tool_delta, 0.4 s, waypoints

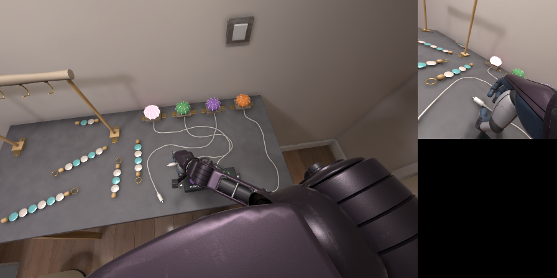R -123 676 249, -36 93 -4, -36 -10 93, 16, tips 14 20 90, 14 59 92, 5 37 63, -8 34 55, -18 33 50. Base. Head -24 62. Camera 1532, 0 88 48, 100 0 0

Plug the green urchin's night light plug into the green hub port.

R502512522505512516499t500500500i500500500m500500500l500500500 B500500500
